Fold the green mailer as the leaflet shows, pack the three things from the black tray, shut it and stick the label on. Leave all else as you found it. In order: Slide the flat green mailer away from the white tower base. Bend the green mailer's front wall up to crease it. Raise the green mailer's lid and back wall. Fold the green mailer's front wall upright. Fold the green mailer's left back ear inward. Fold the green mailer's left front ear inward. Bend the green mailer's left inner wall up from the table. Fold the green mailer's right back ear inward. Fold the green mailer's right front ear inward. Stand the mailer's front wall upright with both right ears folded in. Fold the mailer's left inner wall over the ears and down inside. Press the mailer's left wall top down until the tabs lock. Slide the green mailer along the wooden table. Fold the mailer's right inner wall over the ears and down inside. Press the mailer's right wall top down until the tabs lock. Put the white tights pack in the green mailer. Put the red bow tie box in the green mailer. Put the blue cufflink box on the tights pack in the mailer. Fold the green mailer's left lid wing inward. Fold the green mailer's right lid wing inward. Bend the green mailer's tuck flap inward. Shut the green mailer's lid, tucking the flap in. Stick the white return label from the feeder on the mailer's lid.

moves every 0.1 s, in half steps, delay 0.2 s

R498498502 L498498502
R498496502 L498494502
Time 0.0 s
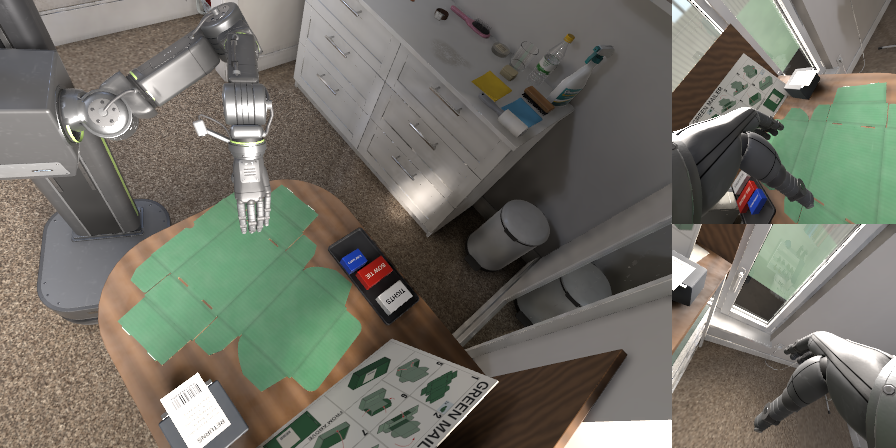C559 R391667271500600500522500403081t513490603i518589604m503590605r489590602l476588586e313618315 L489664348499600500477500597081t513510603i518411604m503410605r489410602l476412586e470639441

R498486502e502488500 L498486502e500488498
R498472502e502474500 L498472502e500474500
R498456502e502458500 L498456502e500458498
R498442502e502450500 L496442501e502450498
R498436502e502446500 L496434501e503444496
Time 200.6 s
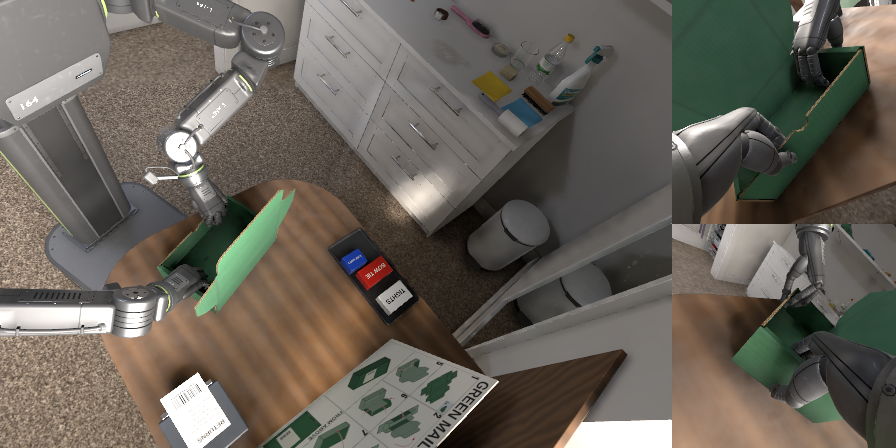C559 R461715322506599509552489585021t513525603i518558605m503559605r489558602l477556592e378652293 L467709362500600499428500569000t514466604i518456606m504458603r489462602l477461592e489639438

Rt501518494i500485496m500493498l501497499
Rt501519493i500484495
hold
Rt501521492i499483494m500492497l500499500
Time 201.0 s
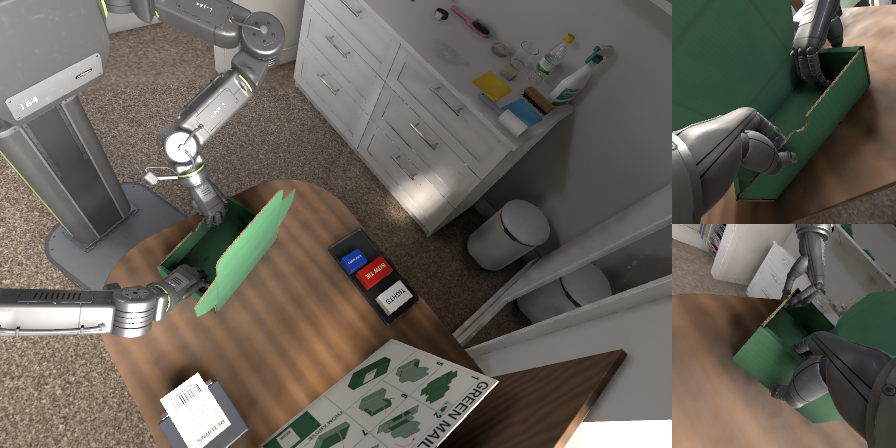C559 R461715322506599509552489585020t513526603i518558605m503558605r489558602l477556592e378652293 L467709362500600499428500569000t514466604i518456606m504458603r489462602l477461592e489639438

Rt501522492i499483495r501495499l500499500
hold
Rt502523491i499484495m501493498r500495499l500498500
Rt502523490i499483494m501493498l500499500
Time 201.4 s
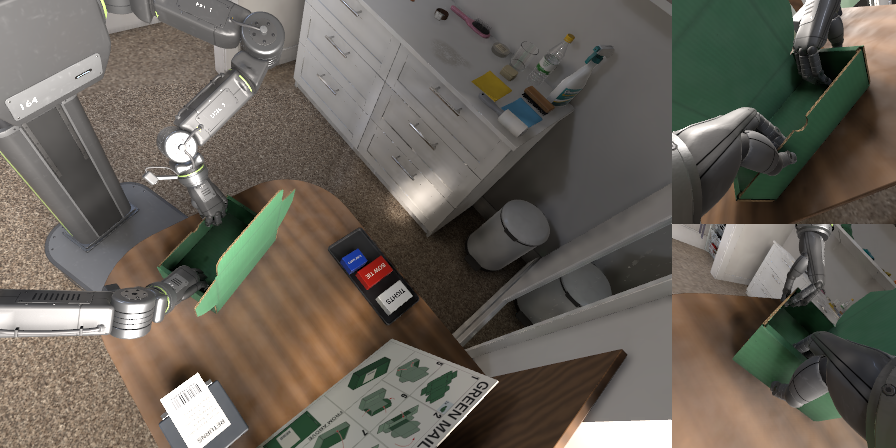C559 R460715321506599509552489585013t513529603i518554605m503555604r490555601l477555592e378652293 L467709362500600500428500569000t514466604i518456606m504458603r489462602l477461592e489639438

Rt502524489i499483494m500493498r500495499l500499500
Rt502525489i499484494m500493498l500499500
Rt503525488i499485494r500496499
Ri499485494m500495499r500499500
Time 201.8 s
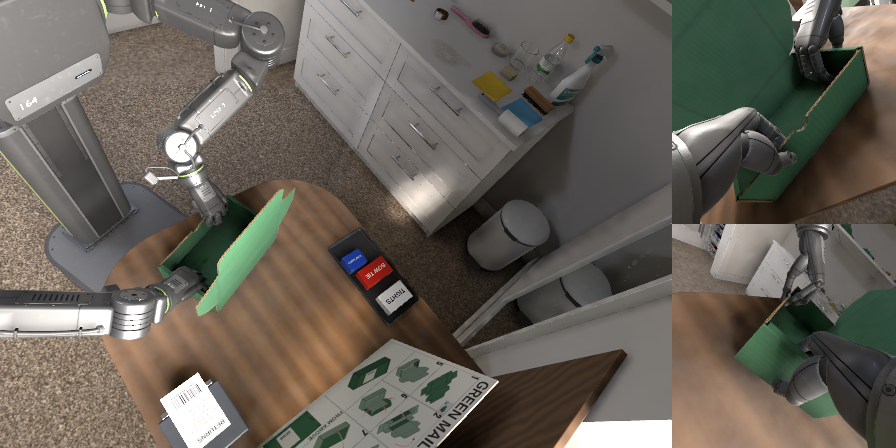C559 R460716321506599509552489584004t513532602i518548604m504550603r490551601l478554592e378652293 L467709362500600500428500569000t514466604i518456606m504458603r489462602l477461592e489638439

Rt503524488l500499500
Rm500495498
Rr500498500
Rl499499500
hold
Rr500497499l500499500
hold
Lt503469483i498520490
L499510504t501484494i499510496m500503499r501502499
L499500504t500501500i499500500m500500501r500499500
L499498504i500499500m500499500l500499500
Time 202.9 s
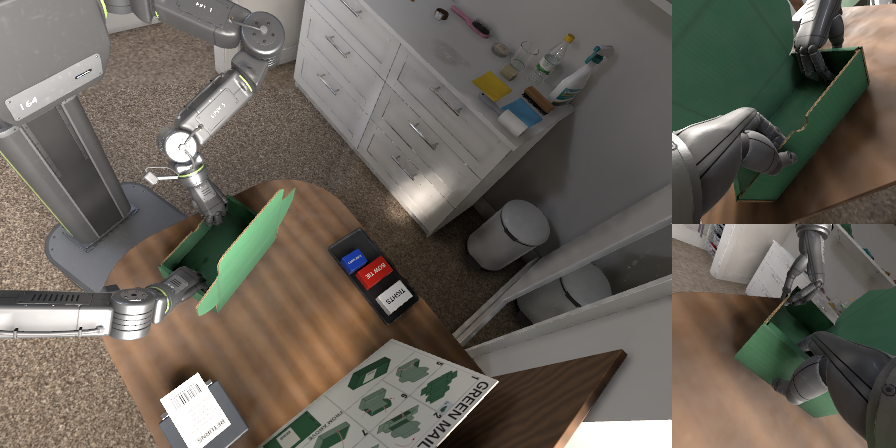C559 R460715321506599509552489584004t513532603i520548604m503549603r489550601l477552592e378652293 L467709362500600500428500569000t514467604i518456606m504458603r489462602l477461592e489638439

Lt500501500i500498500m500498500r500498500l500498500
Lt500501500i500498500m500498500r500498500l500497500
L500496502t500503500i500497500m500497500r500496500l500496500
L500474500t499509500i500489499m500490501r500489500l499484501
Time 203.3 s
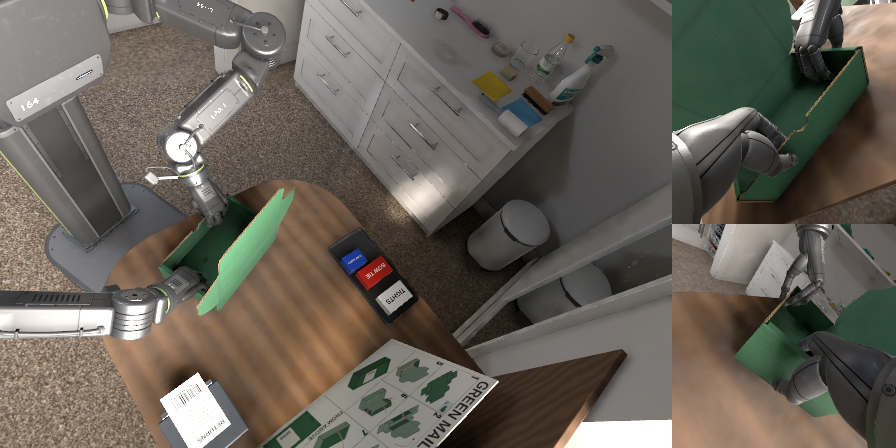C559 R461715321506599509552489585004t513532602i520548604m503549603r489550601l477552592e378652293 L467709362500600500428500569002t514469604i517453606m504456604r489460602l477459592e489638439

L498436500t499514500i500486499m500488501r499482500l500483501e505440497
Rt503524489i497485493m500494497r501496499l500498500e504502503 L493412484496500497500t499517500i500483499m500485501r500479500l500479500e500408476
L484408463493500493500t499511500m499486501r500486500e491392446
R504502499 L473428434490500488500r501490500l501491499e480406417
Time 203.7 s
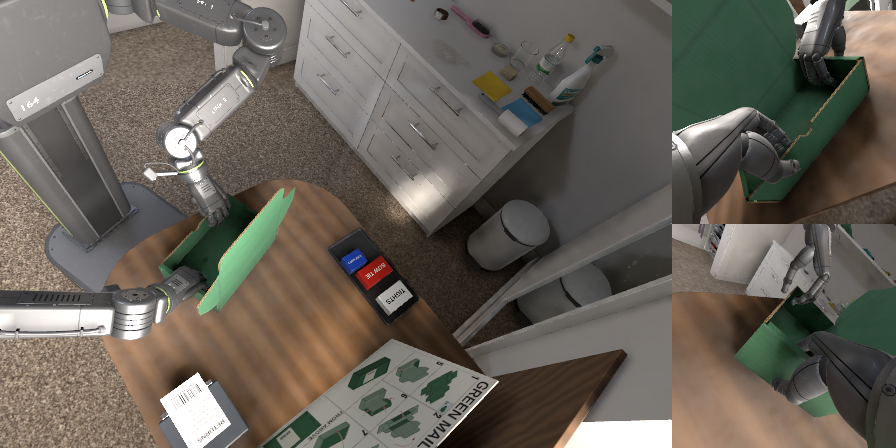C559 R461715321506599509552489585004t513532602i520548604m503549603r489550601l477552592e378651293 L467701362500600500428500569028t513482604i517440605m504444605r489443602l476441593e489632438

R511502494 L464454415488500486500t500502500l501496499e465424390
R520502489m501494497l501498499 L458480403486502485500m500498500e456452383
R527502486 L454498405486502485500e451482386
R522502488 L453510410488504488500
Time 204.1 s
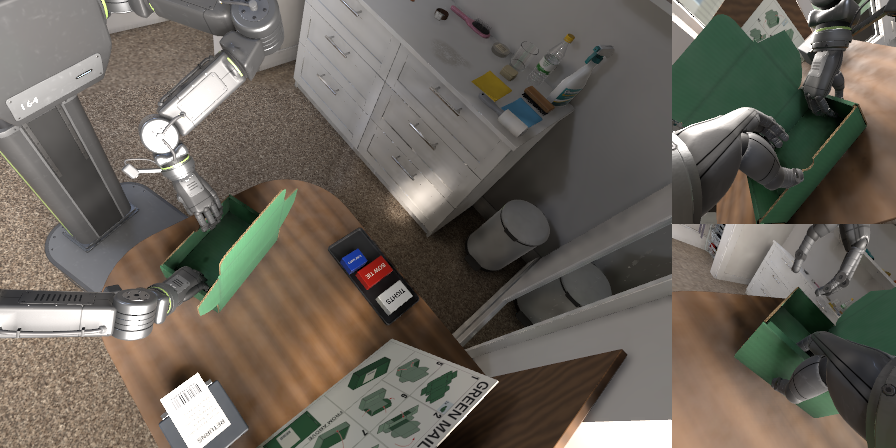C559 R462715320506599509552489585004t514532603i520548605m503549603r490550601l478551592e380652294 L463692349507600494428509569041t512488604i517433605m503434605r490433602l477432592e485618423

Rt501523489i496484492r500496498l500499500 L452518416490504490500
L451522422491504492500
R502502500 L450526426493504495500e458536430
Ri502486494 L459522442495504495500e461528442
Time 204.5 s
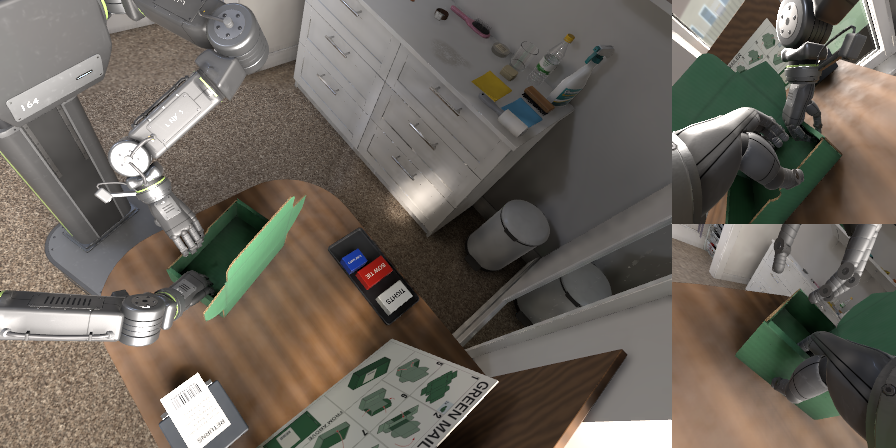C559 R465715319506599509552489585004t513532603i516548604m504549603r490549601l478550591e382652295 L456694337512599489430517569042t513488604i517433605m503434605r490433602l477432592e479619411

L474514465
hold
Rt502521490i499484493l499499500
hold
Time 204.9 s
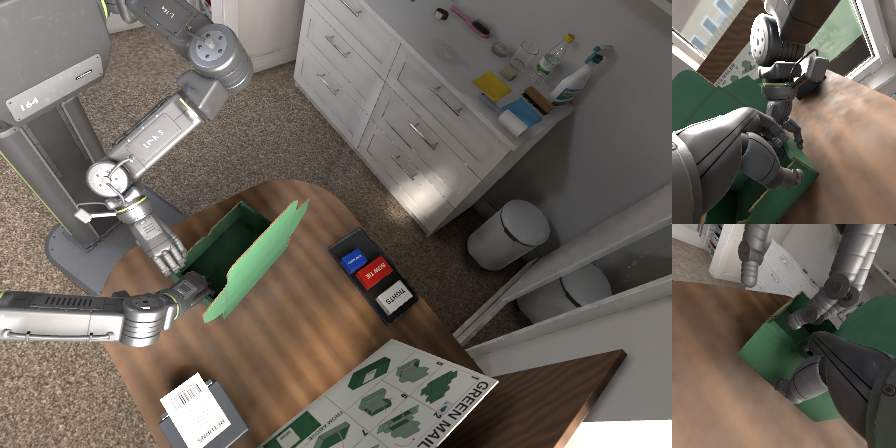C559 R465715318506599509552489585004t513533603i518549605m504549603r490549601l478550591e382652295 L450697327515598486432520570042t513488604i517433605m503434605r490433602l477432592e472624401

hold
L505514507
L508530510
R500504502i501485493m500493496l501498500 L508538510
R500506502 L505538507
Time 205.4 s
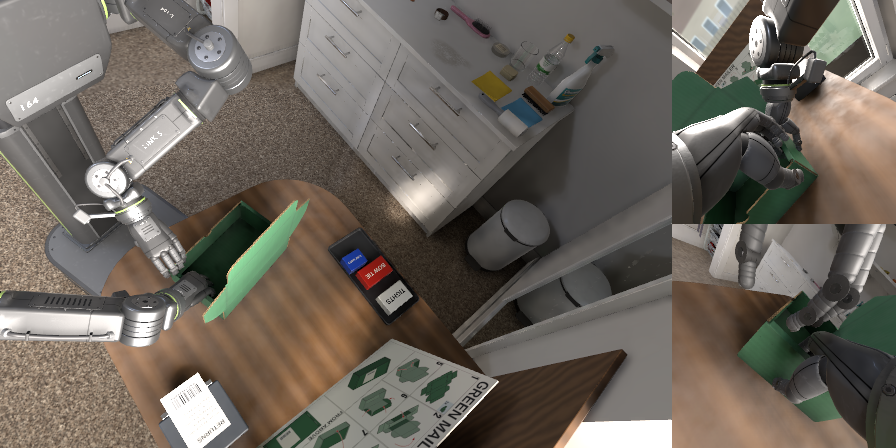C559 R465715318506599509552489585004t513533603i516549605m504549603r490549601l477550592e382652295 L450698328515598486432520570042t513488604i517433605m503434605r490433602l477432592e473625401

R500508502 L503536505
Rt501516493i498488494m500495497l500499500 L501536504e498522498
R500508502t500506498i499496498m500498499r500499500l500500499e506502503 L501534504m500500502e497518495
R500508502502500500500t500499500i499500500m500501500r500501500l500501500e502502502 Lm500501503
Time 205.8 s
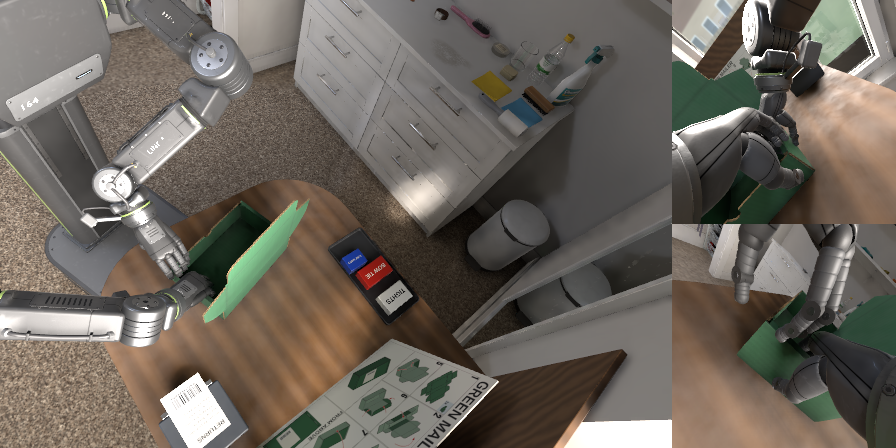C559 R465716318506599509552489585004t513533603i519549605m504549603r490549601l478549592e383652295 L451702328516598485432522570042t513488604i517433605m503433603r490433602l477432592e473628401

Rt500499500i500501500m500501500r500501500l500501500 Lm500502505
Rt500499500i500502500m500502500r500502500l500502500
Rt500498500i500502500m500502500r500503500l500503500 Lm500502506
Rt500493500i500506500m500506500r500506500l500507500
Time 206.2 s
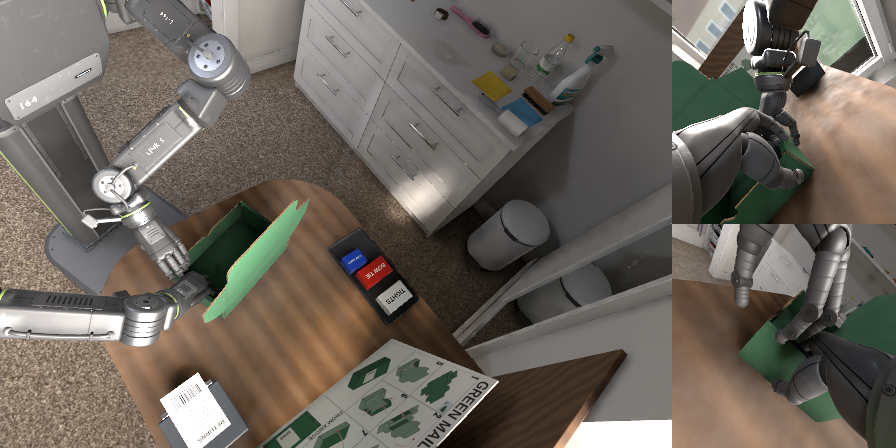C559 R465717319506599509552489585008t513530603i518550605m504550603r490550601l478550592e383653295 L451703328517597484432524570043t513488604i517433605m503432601r490433602l477432592e472629400

Rt500488501i500508501m500509502r500508501l500511500 Lm500502507
Rt500490501m500507502r500507501l500508500
Rt500494501i499504500r500505501l499505500 L500528502505500507500m500503506
Ri499502500l499502500 Lm500502506
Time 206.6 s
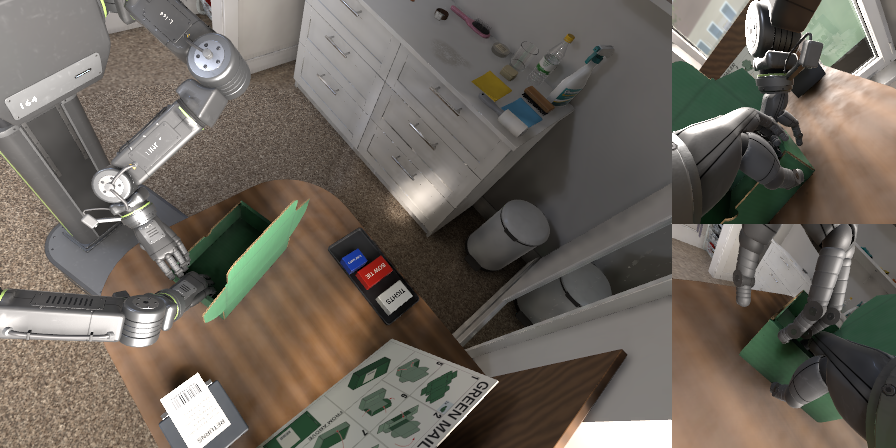C559 R465717319506599510552488584019t512524603i518556605m504556604r490556601l478557592e383653295 L451703328518597483432524570042t513488604i517433605m503433602r490433602l477432592e472629400

Rm500501500 Lm500502506
hold
R502496500
R502494498 L501532504m500502506
R502494498
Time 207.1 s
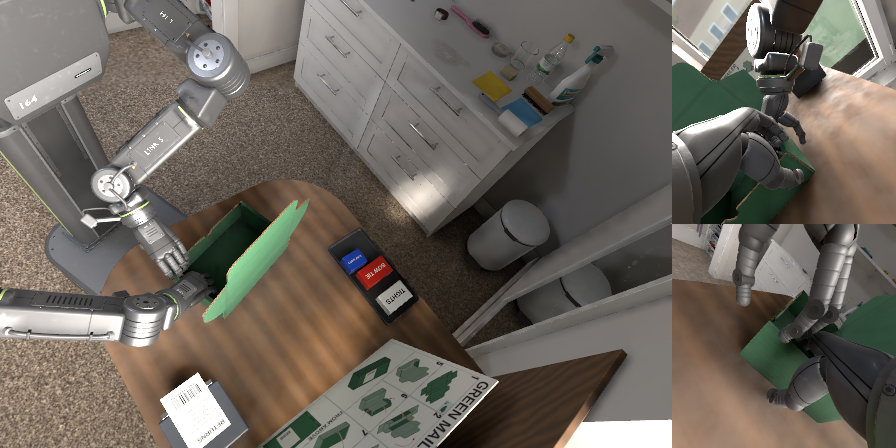C559 R465716319506599510552488584030t512518604i517560605m503560605r490561602l477563592e383653295 L451703328518597483433525570042t513488604i517433605m503433604r490433602l477432592e472629400

Lm501503505
hold
hold
hold
